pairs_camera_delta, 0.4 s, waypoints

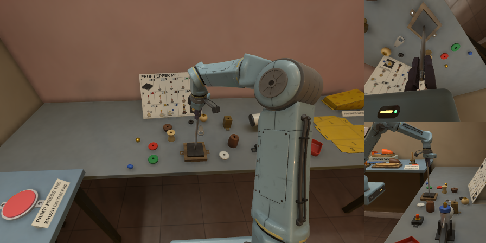R 67 -24 745, 1 75 66, -54 56 -63, 10. Camera 738, 0 -75 -66

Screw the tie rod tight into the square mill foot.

position x=-2 y=-4 z=+0 rotation rx=+0.5 ry=+37.6 rz=+32.9 grip=-10
